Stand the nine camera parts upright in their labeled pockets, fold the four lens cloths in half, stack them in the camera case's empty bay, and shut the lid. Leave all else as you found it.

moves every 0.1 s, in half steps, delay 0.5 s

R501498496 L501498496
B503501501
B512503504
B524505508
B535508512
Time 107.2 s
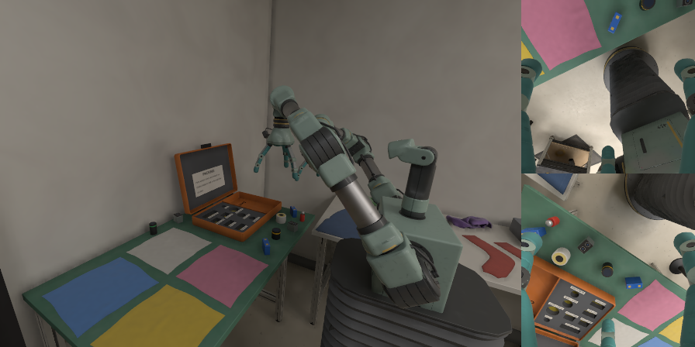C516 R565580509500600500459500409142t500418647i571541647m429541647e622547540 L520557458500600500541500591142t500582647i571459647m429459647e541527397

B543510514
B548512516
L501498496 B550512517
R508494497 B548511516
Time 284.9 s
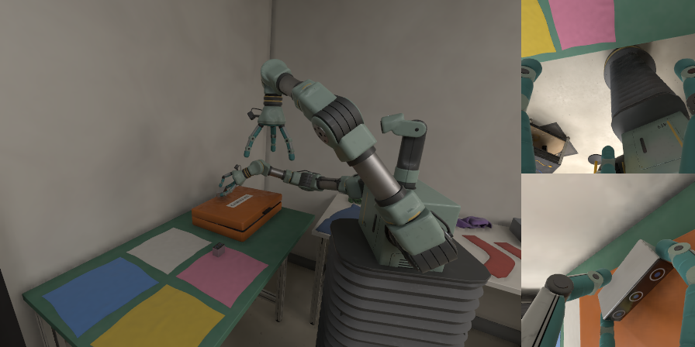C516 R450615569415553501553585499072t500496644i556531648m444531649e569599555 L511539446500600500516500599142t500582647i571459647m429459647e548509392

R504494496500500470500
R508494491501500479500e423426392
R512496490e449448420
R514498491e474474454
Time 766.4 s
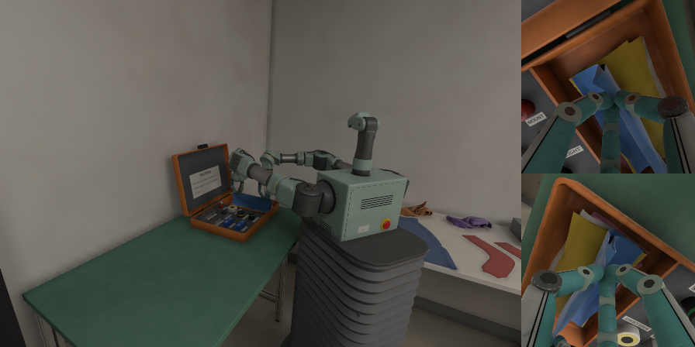C516 R513631572496599510460507409000t500486645i506501647m496501647e585569556 L471631590493599516540488591002t500516644i504501647m494501647e482565510

R510512510 L510510507
R510512510504500498500 L510512507504498501500
R510512510 L509512508
R510512510504500498500 L509512508506498500500
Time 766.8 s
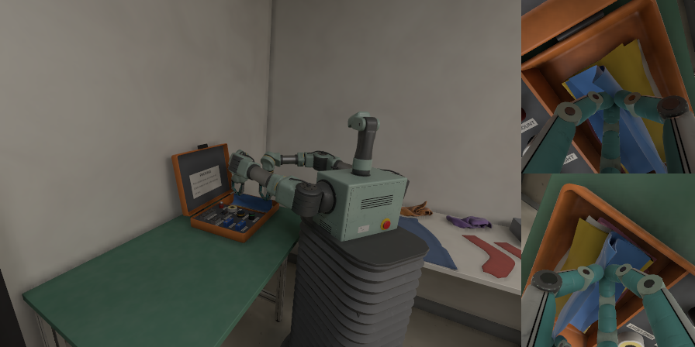C516 R514633574497599511461509408000t500486645i506501647m496501647e586571556 L472634591493598518539486591002t500516644i504501647m494501647e482567510

R510514510504500498500 L509510508
R509514508504500498500 L509510505506500500500
R509514508504500498500 L509512505506500500500
R509512508504500498500 L509512505
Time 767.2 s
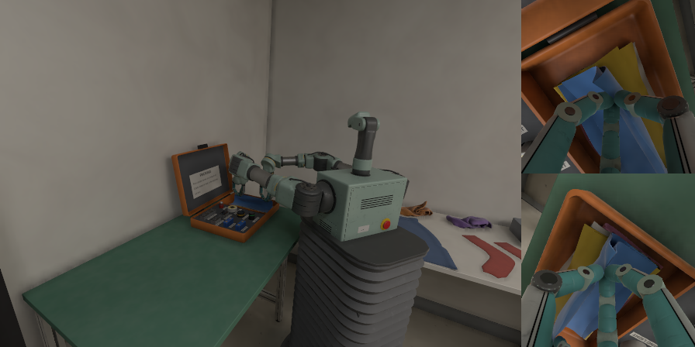C516 R515636576498599513462511408000t500486645i506500647m496501647e586572557 L473636593493598520538484591002t500516644i504501647m494501647e482569511

R509510508 L509512505504500498500
R510510507503498500500 L509508505
R509508505503498500500 L507506504503500500500
R507506504 L507504504503500500500
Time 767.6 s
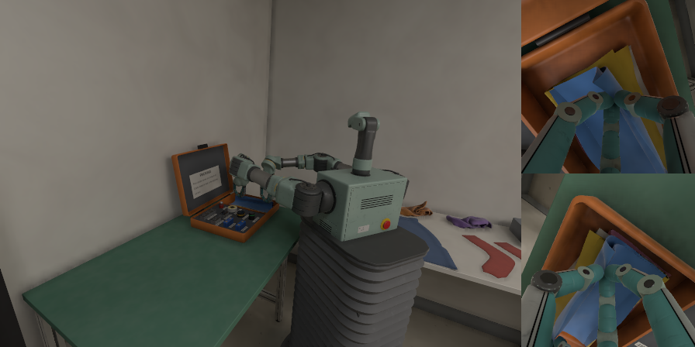C516 R516638578499599515462514409000t500486645i506500647m496501647e587573557 L474638595493597523538481591002t500516644i504501647m494501647e482571511

R506504503503500500500
L506502500
hold
hold
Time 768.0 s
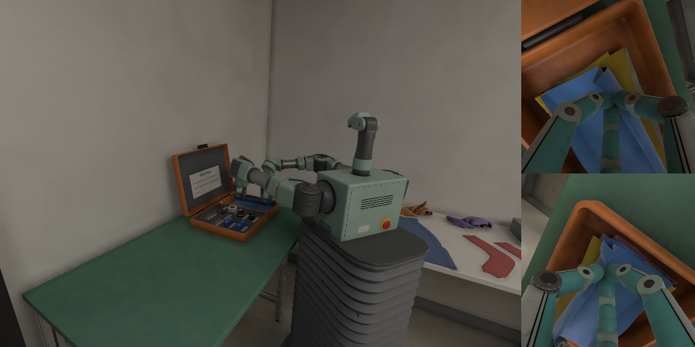C516 R517641580500599517462516409000t500486645i506500647m496501647e587575558 L475641597494597525538479590002t500516644i504501647m494501647e482573511

hold
L503496497
hold
R504498498
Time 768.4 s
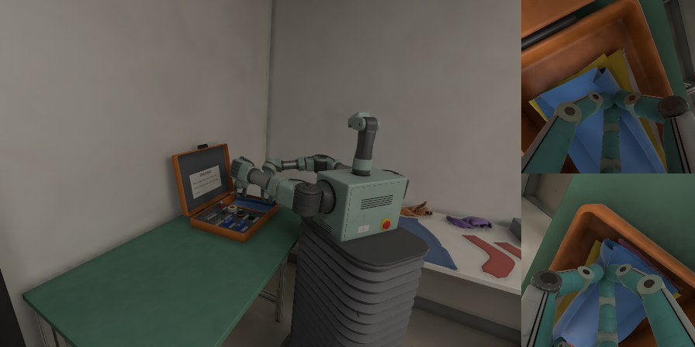C516 R518642581500598519463517409000t500486645i506500647m496501647e587575558 L476642597494596526538478590002t500516644i504501647m494501647e483573512

L504496498
R506498500501500499500 L504498501503498500500
R507498501
R506498503 L504500501
R506498503 L506498500
R506500503503500500500 L507498501
hold
R507498501 L506498500503500500500
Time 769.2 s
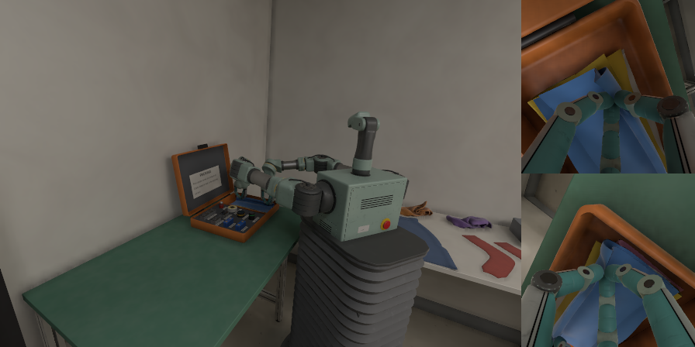C516 R518642581500598519463517409000t500486645i506500647m496501647e587575558 L476642598494596527537477590002t500516644i504501647m494501647e483574512

hold
hold
hold
hold
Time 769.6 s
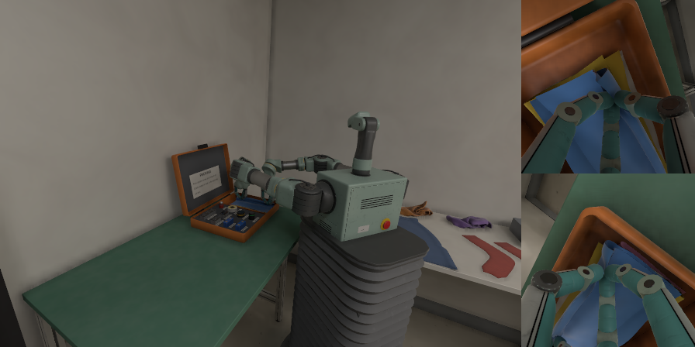C516 R518643582501598519463518409000t500486645i506500647m496501647e587575558 L476643598494596527537477590002t500516644i504501647m494501647e483574512

hold
R501498499
hold
hold
